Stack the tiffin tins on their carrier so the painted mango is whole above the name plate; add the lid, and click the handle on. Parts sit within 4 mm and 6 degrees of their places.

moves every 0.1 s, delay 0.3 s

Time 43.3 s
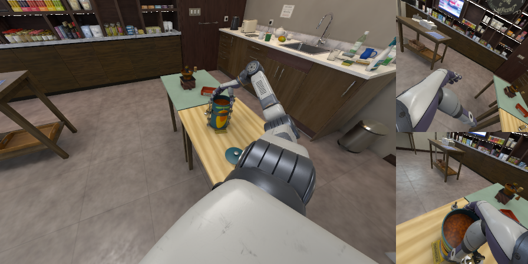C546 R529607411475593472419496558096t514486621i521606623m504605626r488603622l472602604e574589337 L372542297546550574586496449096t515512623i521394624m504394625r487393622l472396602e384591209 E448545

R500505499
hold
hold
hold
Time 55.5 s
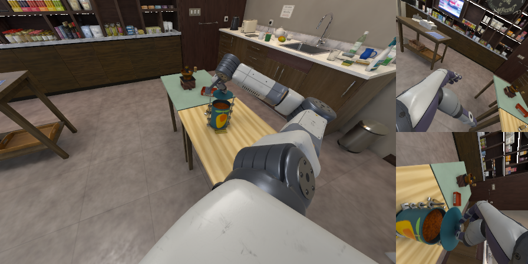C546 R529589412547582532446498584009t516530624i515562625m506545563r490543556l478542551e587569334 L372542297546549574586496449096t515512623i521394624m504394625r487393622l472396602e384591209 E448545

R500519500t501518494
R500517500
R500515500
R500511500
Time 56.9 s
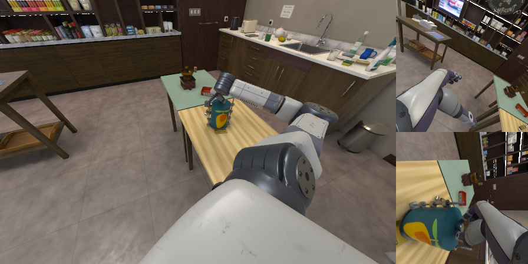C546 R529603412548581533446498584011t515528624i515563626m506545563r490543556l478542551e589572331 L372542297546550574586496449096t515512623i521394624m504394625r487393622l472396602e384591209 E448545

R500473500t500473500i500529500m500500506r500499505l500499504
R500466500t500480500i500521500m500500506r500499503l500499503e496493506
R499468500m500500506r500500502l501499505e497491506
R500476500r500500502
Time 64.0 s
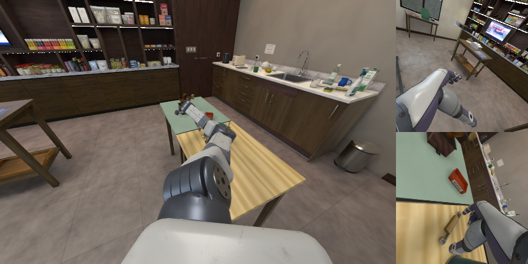C536 R505632453534594492538494592057t515498625i515596626m506544574r490541566l478539559e517586361 L355546216497549587600496505096t515512623i521394624m504394625r487393622l472396602e412595149 E415535

R507504505
R504501503501502500500
R501501501
hold
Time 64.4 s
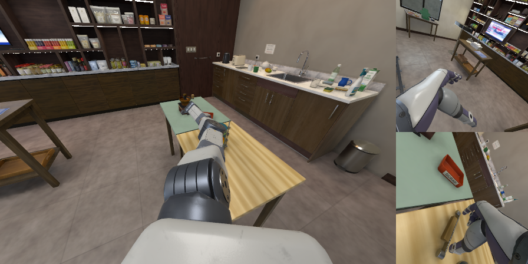C536 R512637458531594488550494586057t515498625i515596626m506544574r490541566l478539559e510583363 L355546216497550587600496505096t515512623i521394624m504394625r487393622l472396602e412595149 E415535

hold
hold
R500505500t500502500
R501511499t500508501i500494501m500500499r500500499l501500499
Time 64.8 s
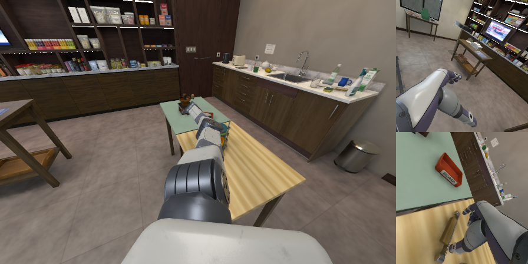C536 R512638459531594488551494586057t515498625i515596626m506544574r490541566l478539559e508583364 L355546216497550587600496505096t515512623i521394624m504394625r487393622l472396602e412595149 E415535

R502517499t500502500i500499500m500500501r500500501l501500500
R502519500t500508501i500492501m500500499r500500499l500501499
R501519500t500499500i500502500m500500501r500500501l500500501
R500516500t500507500i500495500m500500498r500500499l500500499
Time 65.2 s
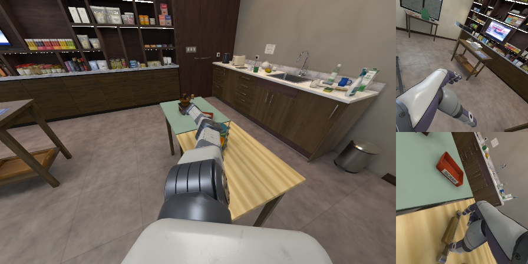C536 R513641459531594488551494586051t515502625i515593626m506544574r490541565l479539559e507584363 L355546216497550587600496505096t515512623i521394624m504394625r487393622l472396602e412595149 E415535

R500513499t501499499i500503499m500500501r500500501l500500501
R502513500t502503500i500497500m500500499r500500499l500500499
R502512501500500499500t503494500i500504499m500500501r500500501l500500501
Rt502496500
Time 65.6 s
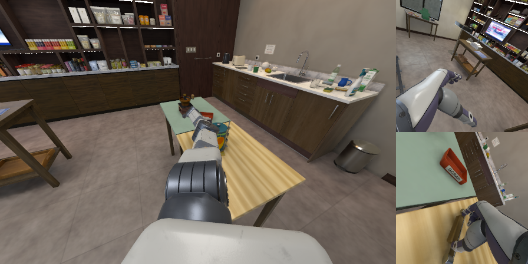C535 R513645460531595489551494586047t512505624i515590626m506544573r490540565l479539559e503585365 L355547216497549587600496505096t515512623i521394624m504394625r487393622l472396602e413595150 E415535

Rt502497500i501501499
hold
Rt501500500
Rt500501500
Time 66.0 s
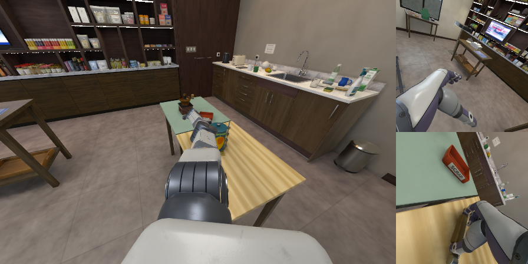C536 R513649459531594488551494586055t515499624i515594626m506544574r490540566l478539560e502586363 L355546216497550587600496505096t515512623i521394624m504394625r487393622l472396602e412595149 E415535

Rt499505500i499493500
R500501500t499505500
Rt500501500i500497500
Rt500510501i501490501m500500499r500500499l501500499
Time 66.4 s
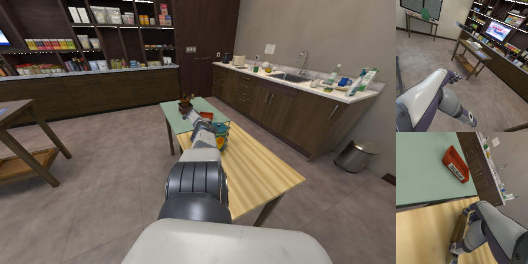C536 R513648459531594489551493586054t516500624i515593625m506544574r490540566l478539560e502586363 L355546216497550587600496505096t515512623i521394624m504394625r487393622l472396602e412595149 E415535

Rt501520501i502482501m500500497r500500497l501500497
Rt501527499i502475499
Rt501526499m500500497r500500497l501500497
Rt501526499i501475499m500500497r500500497l501500497
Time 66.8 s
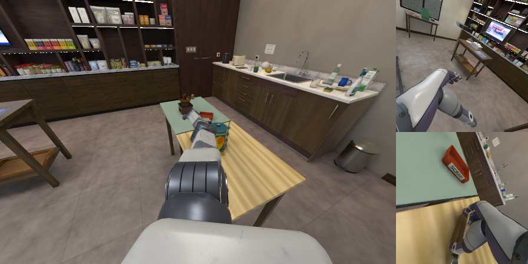C536 R513648459531594489551493586052t515501624i515591625m506544573r490541565l479539559e502586363 L355546216497549587600496505096t515512623i521394624m504394625r487393622l472396602e412595149 E415535

Rm500500497
Rm500500497r500500497l500500498
Rm500500497r500500497l500500498
hold
R501498500500501500500t502525499m500500497r500501497l500501498
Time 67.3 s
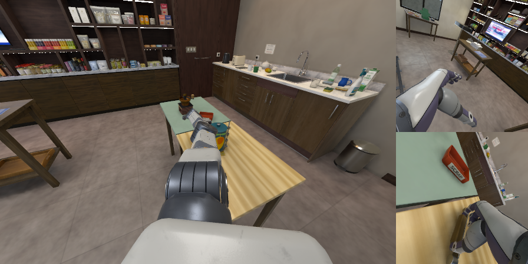C536 R513648459531594489551493586051t515502624i515591625m506544568r490540561l479539555e502586363 L355546216497550587600496505096t515512623i521394624m504394625r487393622l472396602e412595149 E415535

R501492500
R501486500502502502500
R501482500504505505500m500501498r499501499l500501499
R502480499505508508500
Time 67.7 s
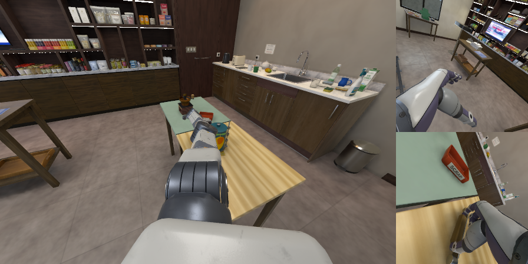C536 R513647459531594488552493585051t516502625i515591625m506544565r490541557l479540552e503586363 L355546216497550587600496505096t515512623i521394624m504394625r487393622l472396602e412595149 E415535

R501476499507510510500
R502473498508511511500r500502499l500501499
R503470498510513511500
R504469497511513512500
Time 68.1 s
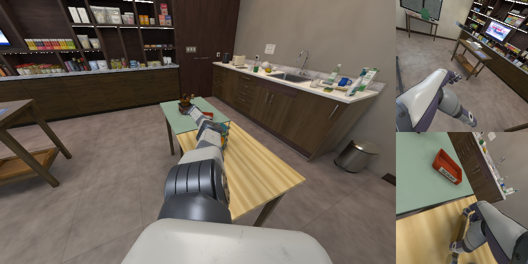C536 R513641459523597491559493581051t516502625i515591625m506545563r490542556l478541551e509585363 L355546216497549587600496505096t515512623i521394624m504394625r487393622l472396602e412595149 E415535

R503468496512513512500
R504469495512513511500e519506492
R503469494512513510500
R503469493513512510500
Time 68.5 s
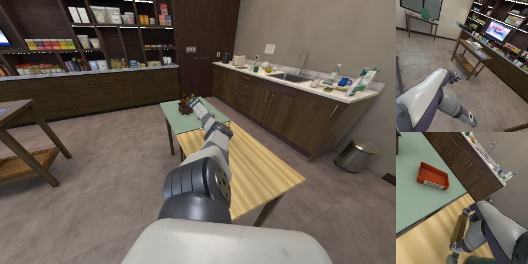C536 R514629458507600503572493569051t516502625i515591625m506545563r490543556l478542550e518585361 L355546216497549587600496505096t515512623i521394624m504394625r487393622l472396602e412595149 E415535

R504469491514512509500
R505469490515512509500
R505469488515511509500
R504469485516510509500e513514487
